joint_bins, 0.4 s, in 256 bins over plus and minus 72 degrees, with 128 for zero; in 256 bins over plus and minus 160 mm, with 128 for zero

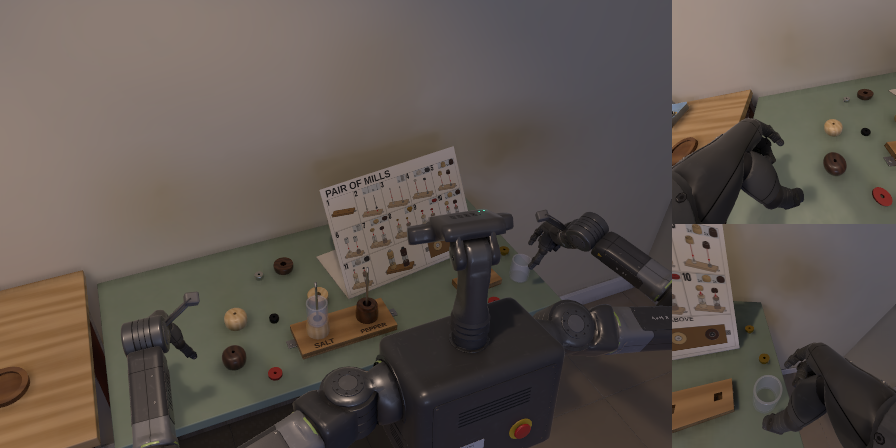R joints 129 109 -112 128 -114 64 -114, 398 -440 93, 23 32 -92, 82 -57 1, 53, tips 15 0 125, 15 93 126, 6 43 74, -10 40 66, -22 39 60. L joints 92 110 -69 115 102 -62 30, 371 473 175, 11 -37 -92, -96 -30 0, 47, tips 15 -4 124, 15 -89 125, 7 -43 74, -10 -40 66, -21 -39 59. Torso joints 204. Base. Camera -531 452 1164, 73 -27 -63, -36 -93 -2

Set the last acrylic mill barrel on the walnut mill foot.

126 127 125 128 125 125 131 135 128 130 128 128 125 128 128 128 128 128 128 128 128 128 128 128 128 128 128 128 128 128 125 128 128 128 128 128 128 128 128 128 128 128 128 128 128 128 128 128 128 128
